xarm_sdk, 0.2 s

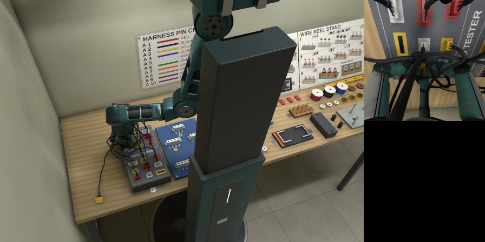R 237 276 830, -5 4 -100, -85 52 6, 9, tips 0 -16 136, 10 6 136, -11 6 135. Base. Camera -630 386 1924, 61 -26 -75, -38 -93 2
arm.set_servo_cartesian([237.5, 275.5, 830.4, 176.6, 0.6, -121.5])
arm.set_gripper_position(54)
arm.move_thumb(0.0, -15.6, 136.3)
arm.move_index(9.7, 5.6, 136.4)
arm.move_middle(-10.5, 6.1, 135.0)
base.move(0.0, 0.0, 0.0)

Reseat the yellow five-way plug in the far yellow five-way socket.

arm.set_servo_cartesian([237.1, 274.7, 830.3, 176.2, 0.5, -121.3])
arm.set_gripper_position(0)
arm.move_thumb(0.0, -0.8, 126.1)
arm.move_index(-8.3, -4.4, 120.2)
arm.move_middle(4.6, -2.7, 120.9)
